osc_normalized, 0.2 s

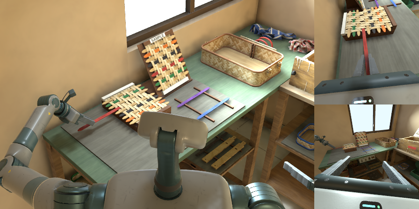R 341 -450 1108, 89 37 -25, 33 -92 -19, 128. L 791 348 915, 47 -49 -73, -72 -70 0, 15. Base. Camera -573 9 2030, 80 2 -60, 2 -100 -1

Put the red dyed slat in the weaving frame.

[0.000, 0.000, 0.000, 0.000, 0.000, 0.000, -1.00, 0.073, -0.076, 0.011, 0.000, 0.000, 0.000, 1.00, 0.000, 0.000, 0.000]
